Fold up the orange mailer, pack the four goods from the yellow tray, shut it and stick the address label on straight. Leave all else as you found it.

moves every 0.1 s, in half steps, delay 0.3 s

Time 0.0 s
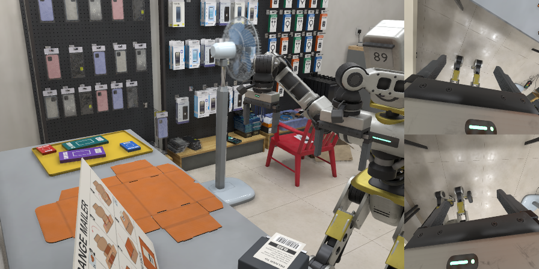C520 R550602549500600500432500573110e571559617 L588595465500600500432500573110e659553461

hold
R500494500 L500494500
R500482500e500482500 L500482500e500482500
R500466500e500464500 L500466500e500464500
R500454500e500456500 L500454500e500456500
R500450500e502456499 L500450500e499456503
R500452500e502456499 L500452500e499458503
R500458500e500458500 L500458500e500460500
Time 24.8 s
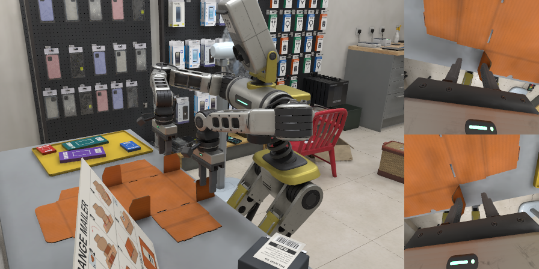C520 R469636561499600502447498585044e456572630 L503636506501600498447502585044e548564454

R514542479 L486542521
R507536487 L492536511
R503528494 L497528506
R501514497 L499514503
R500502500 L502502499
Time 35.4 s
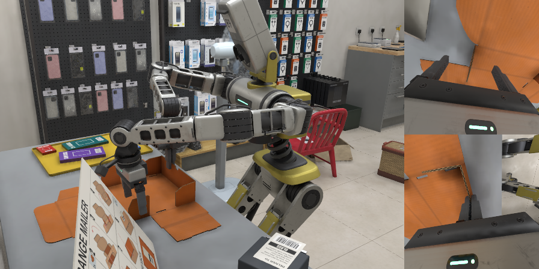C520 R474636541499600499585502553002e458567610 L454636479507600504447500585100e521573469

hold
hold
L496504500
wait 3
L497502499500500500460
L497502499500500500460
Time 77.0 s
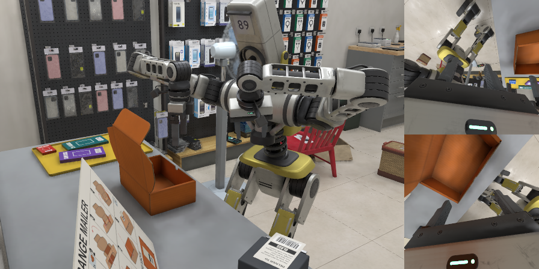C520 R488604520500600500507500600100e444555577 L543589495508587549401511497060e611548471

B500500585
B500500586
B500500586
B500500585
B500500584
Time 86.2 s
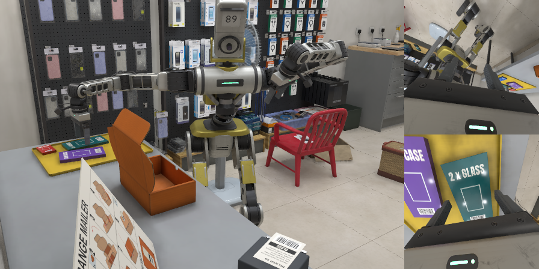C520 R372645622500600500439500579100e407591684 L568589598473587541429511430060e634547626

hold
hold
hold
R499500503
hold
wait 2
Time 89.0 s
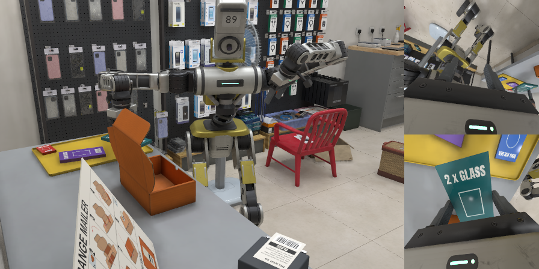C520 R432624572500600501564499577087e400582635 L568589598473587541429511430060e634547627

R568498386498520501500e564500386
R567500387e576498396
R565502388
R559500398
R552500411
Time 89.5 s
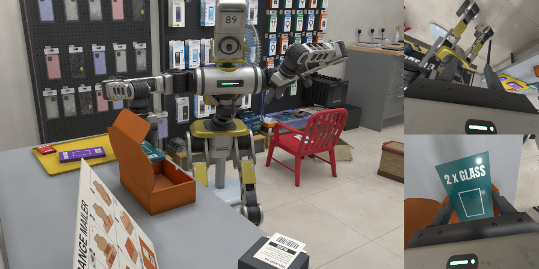C520 R451624542500600501584499554087e416583603 L568589598473587541429511430060e634548627

R534500436
R513500470
R498500492497500499500
hold
hold
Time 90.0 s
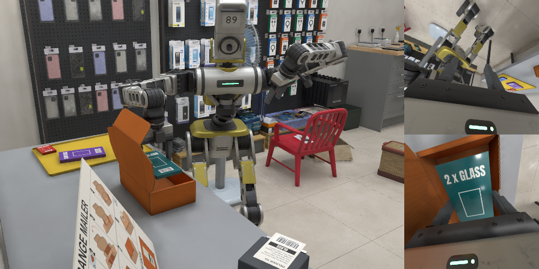C520 R463625523500600501584500555087e434582588 L568589598473587541429511430060e634548627

hold
R498540501
R498580501
R500594500
R500580500
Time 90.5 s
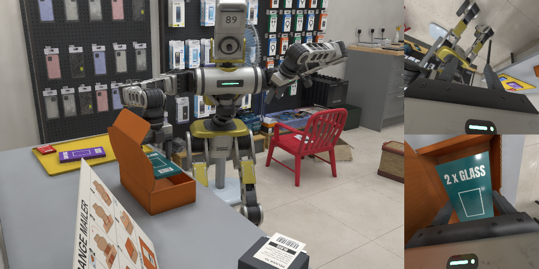C520 R463630523500600500584500555087e433583588 L568589598473587541429511430060e634548627

R500560500
R500542500
R500522500
R500508500
hold
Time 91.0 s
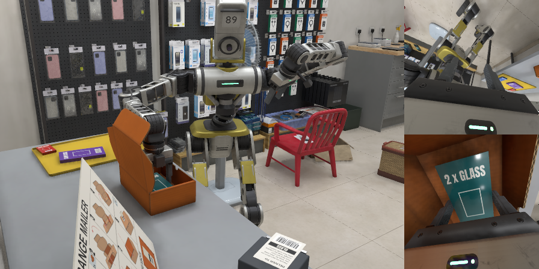C520 R463647523500600500584500555087e433591589 L568589598473587541429511430060e634548627

hold
R500502500500500500513
hold
hold
hold
R500470500
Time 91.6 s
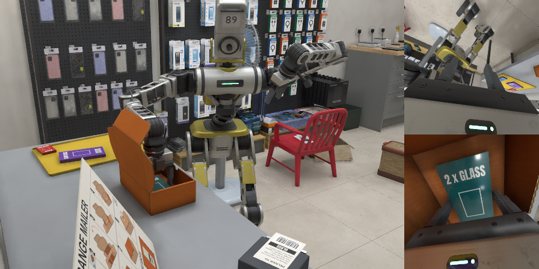C520 R463648523500600500584500554100e433592589 L568589598473587541429511430060e634548627

R500420500
R491390514
R476394540
R457426568
R444464591
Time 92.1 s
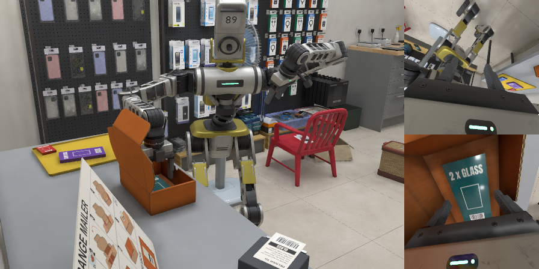C520 R461631525500600500584500555100e432586589 L568589598473587541429511430060e634548627

R437490606502486499500
R432500611502464499500
R432502611502448499500
R432502611503442501500
R428504607503442501500
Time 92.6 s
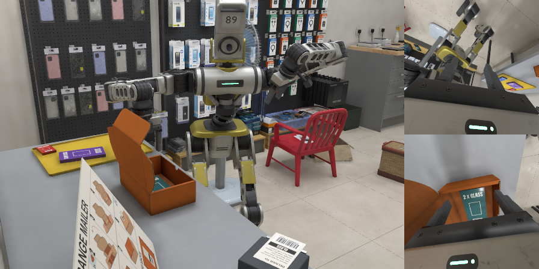C520 R447624548500600499577500564100e412584609 L568589598473587541429511430060e634548627

R420508600502442499500
R407512584502442499500
R394516564502442499500e483496600
R386520550500442500500e494500582
R380522544500442500500e499500571
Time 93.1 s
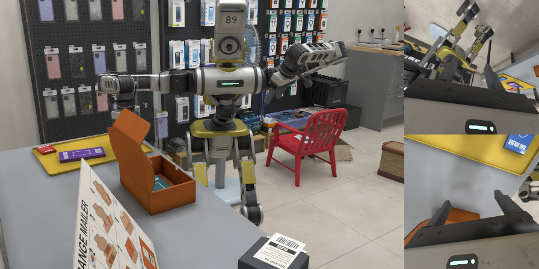C520 R424626577500600500528500596100e399582641 L568589598473587541429511430060e634548627

R379522542501442502500e502496555
R381522541501442502500e503498544
R387520540501448502500e504498532
R399518536501460502500e502500521
R427514525501474502500
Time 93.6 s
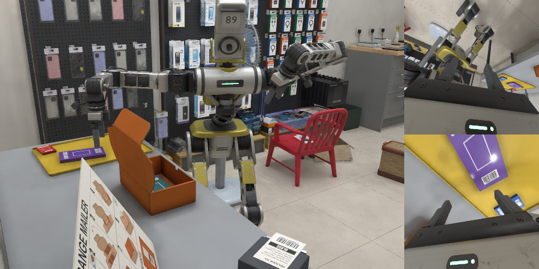C520 R395631587500600500480500598100e399582659 L568589598473587541429511430060e634548627

R465506512
R492502502
hold
hold
hold
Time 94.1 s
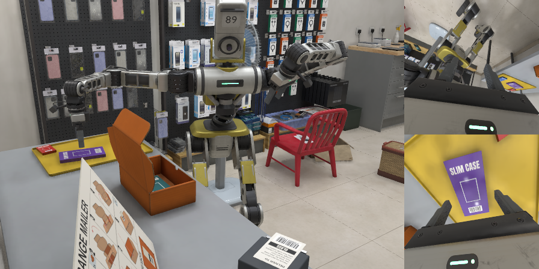C520 R379634593500600500461500592100e400581662 L568589598473587541429511430060e634548627

R503534501500500500505
R505568502
R503570501
R502550499
R500526500
hold
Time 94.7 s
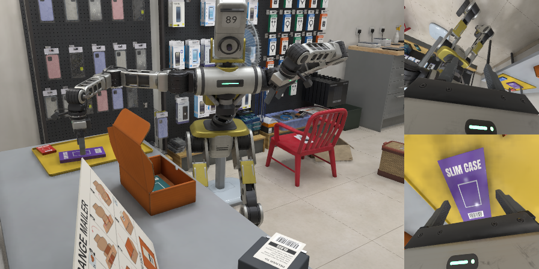C520 R380646593500600501461499592105e400581661 L568589598473587541429511430060e634548627

hold
hold
R501498502500500500460
R500500500500500500460
R500500500500500500460
R500500500500500500490
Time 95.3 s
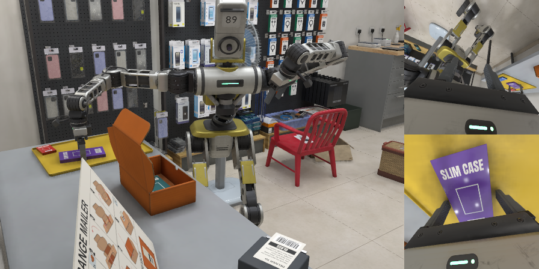C520 R380648593500600500461500592093e400581661 L568589598473587541429511430060e634548627

R502472499500500500490
R505422497500500500490e501502506
R528400489500512500500e500506500
R567416478500532500500
R597448466500548500500
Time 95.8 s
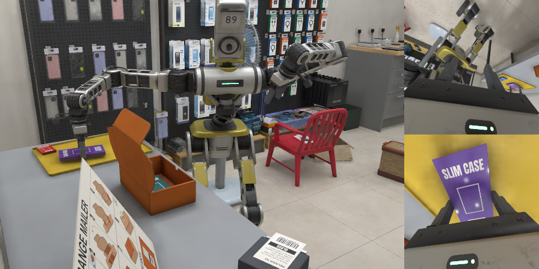C520 R380640592500600500461500592084e400581662 L568589598473587541429511430060e634548627

R613472460500558500500
R618484457499564498500
R620490456501564497500
R618490453501564497500
R615490448500566500500
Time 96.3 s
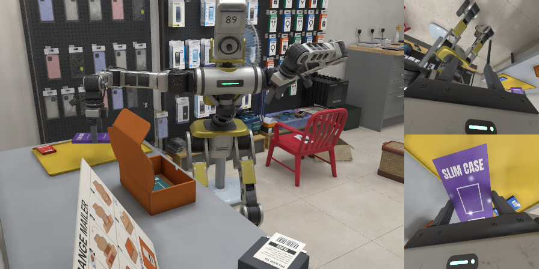C520 R405626584499600500504500600083e399581655 L568589598473587541429511430060e634548627

R606492436500566500500
R595496419499564498500
R581498406499564498500
R572500398498566501500e545504385
R568500393498552501500e555498391
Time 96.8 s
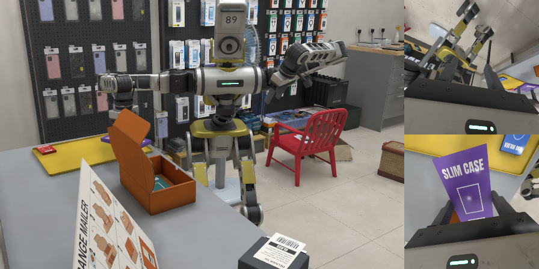C520 R434624568500600501560500580083e402583630 L568589598473587541429511430060e634548627

R565500393e565498397
R562502392498506501500e575498403
R562502392
R558500401
R549500414
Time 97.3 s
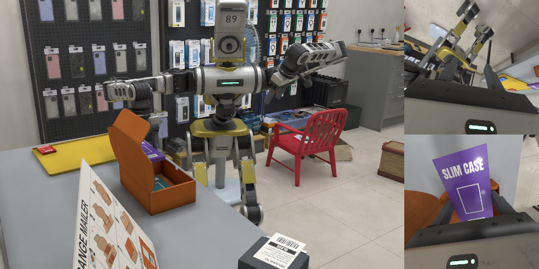C520 R455625537500600501584499554083e418583601 L568589598473587541429511430060e634547626

R532500442
R513500473
hold
hold
hold
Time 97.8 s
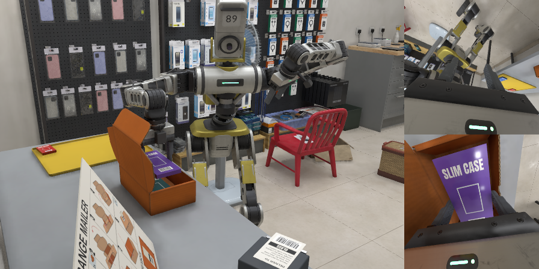C520 R465625521500600501584500555083e436582586 L568589598473587541429511430060e634547626

hold
hold
R497500499
hold
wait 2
R500536500
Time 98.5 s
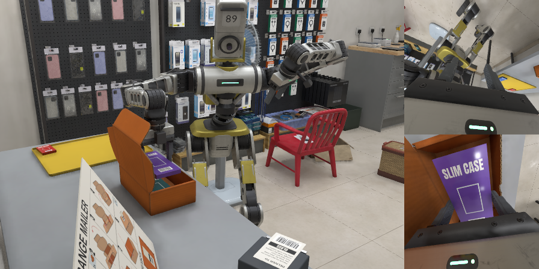C520 R464625521500600500584500555083e436582586 L568589598473587541429511430060e634547626

R500572500
R500582500
R502568499
R500552500
R500538500
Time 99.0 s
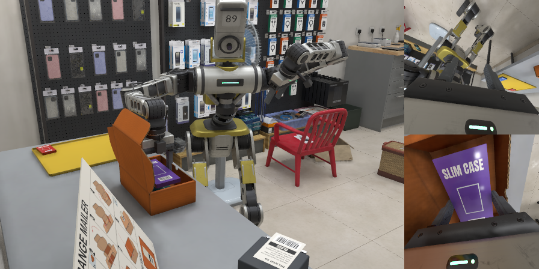C520 R464637521499600500584500555083e436587587 L568589598473587541429511430060e634547626

R500520500
R500506500
R500502500500500500500
hold
R500502500500500500514
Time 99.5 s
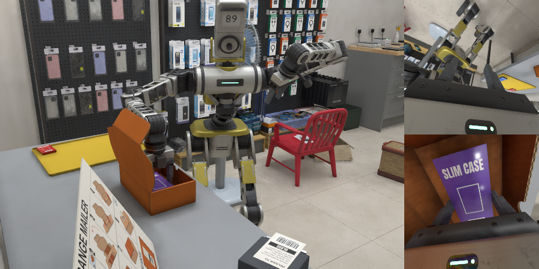C520 R464645521500600500584500555083e436591587 L568589598473587541429511430060e634547626

hold
hold
hold
R500490500
R498446501
R496402509
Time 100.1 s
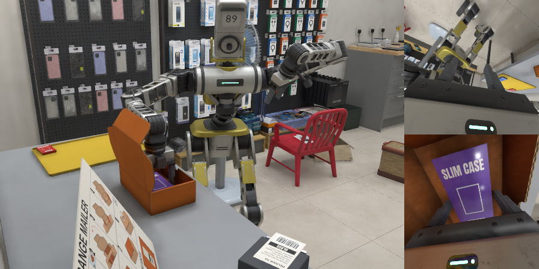C520 R464645521500600500584500555097e436591587 L568589598473587541429511430060e634547626

R484398538
R469424573
R456462601
R450488615
R449500620
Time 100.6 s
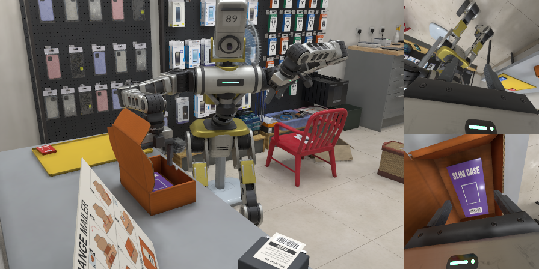C520 R460626529500600500584500555097e428584592 L568589598473587541429511430060e634547626

R449502620
R449502620502498499500
R449502620
R449506620
R451510620e466492632
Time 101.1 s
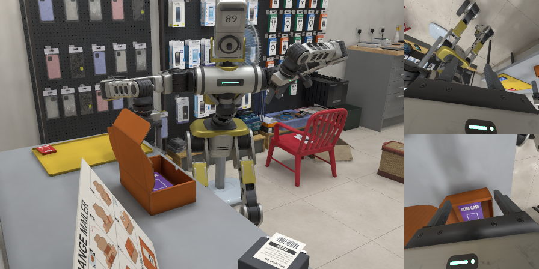C520 R447624560500600499583501555097e406583618 L568589598473587541429511430060e634547626

R451518620502498499500e480498636
R451524620e497498642
R451528617e511496651
R450530615
R456528605
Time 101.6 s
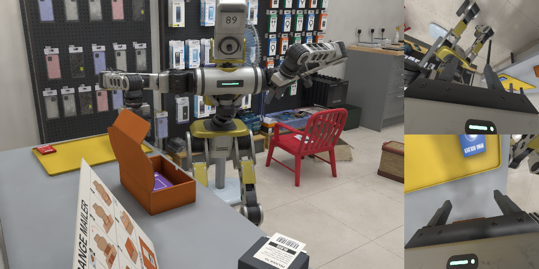C520 R432628595500600499583500556097e399582655 L568589598473587541429511430060e634548627

R464522590503498501500
R478512553
hold
hold
hold
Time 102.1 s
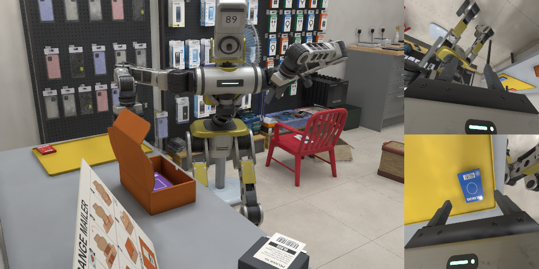C520 R423633616500600500582500557097e408580687 L568589598473587541429511430060e634547627

R500500500500500500477
hold
hold
hold
R500506500e500506500
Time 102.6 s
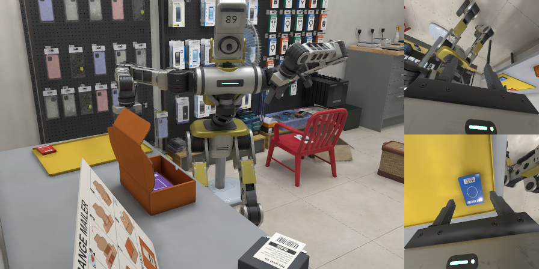C520 R423634616500600500582500557074e408580687 L568589598473587541429511430060e634547627

R504536498e498508496
R506564494e494504489
R504566495e493502488
R502550499
R500526500
hold
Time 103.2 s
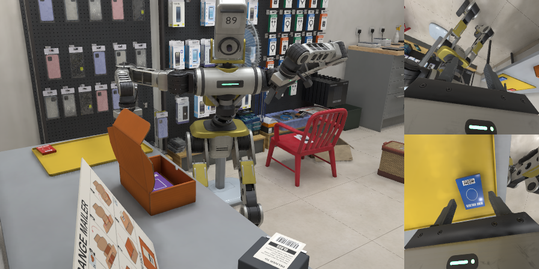C520 R424643616500600501582500557074e407581685 L568589598473587541429511430060e634548627

R500500500
hold
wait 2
R500500500500500500460
R500500500500500500460
R500500500500500500460
